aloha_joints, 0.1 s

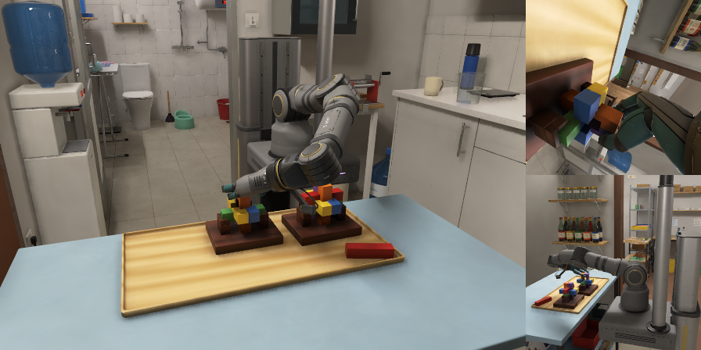R joints -9 72 -55 58 -9 92 39, 414 -259 931, -87 0 -50, 1 -100 -1, 26, tips 11 20 105, 18 59 106, 3 59 106. Torso joints 526. Base. Camera 1185 -461 1274, -89 29 -35, 31 95 0
[-0.157, 1.251, -0.963, 1.021, -0.165, 1.613, 0.674, 0.33, 0.011, 0.020, 0.105, 0.018, 0.059, 0.106, 0.003, 0.059, 0.106, 0.526, 0.000, 0.000, 0.000]

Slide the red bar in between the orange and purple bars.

[-0.140, 1.244, -0.969, 0.967, -0.173, 1.653, 0.649, 0.40, 0.013, 0.017, 0.105, 0.018, 0.062, 0.106, 0.003, 0.062, 0.105, 0.526, 0.000, 0.000, 0.000]
